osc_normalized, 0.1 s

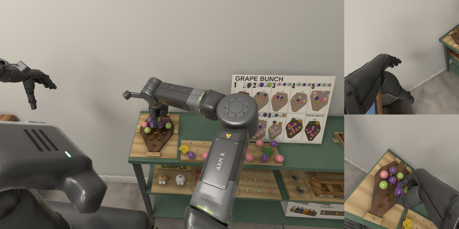R 545 -55 104, -24 -2 -97, 97 5 -24, 14, tips 15 26 124, 15 67 126, 7 44 66, -10 41 60, -22 40 55. L 466 334 289, 0 0 -100, -100 0 0, 96, tips 15 12 123, 21 -106 124, 4 -106 125, -13 -107 122, -28 -104 102. Base. Camera -26 -205 714, 71 10 -70, 11 -99 -2

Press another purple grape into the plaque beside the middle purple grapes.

[-0.003, 0.001, 0.003, 0.000, 0.000, 0.000, 1.00, 0.000, 0.000, 0.000, 0.000, 0.000, 0.000, 0.000, 0.000, 0.000, 0.000, 0.000, 0.000, -0.003, 0.000, -0.006, 0.000, -0.002, 0.001, 0.000, 0.000, 0.000, -1.00, 0.000, 0.000, 0.000, 0.000, 0.000, 0.000, 0.000, 0.000, 0.000, 0.000, 0.000, 0.000, 0.000, 0.000, 0.000, 0.000, 0.000, 0.000]
